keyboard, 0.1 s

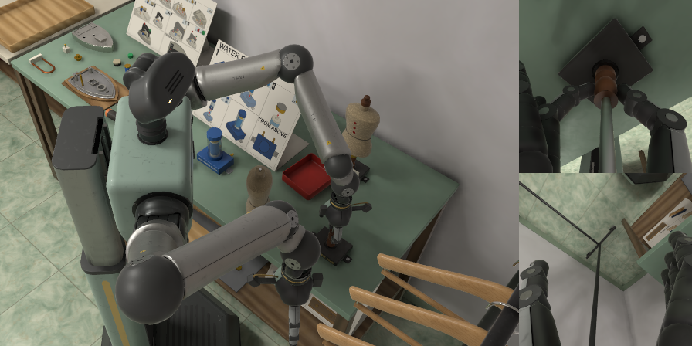R 107 1078 568, -1 100 1, -8 -1 100, 126, tips 0 -75 145, 23 74 147, 0 74 147, -23 74 147. L 270 1310 935, 0 100 -1, 6 -1 -100, 20, tips 0 20 144, 23 -88 140, 0 -18 146, -23 -78 145. Base. Camera 1381, 3 74 67, 100 -4 0

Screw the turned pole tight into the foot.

L> e12 x15
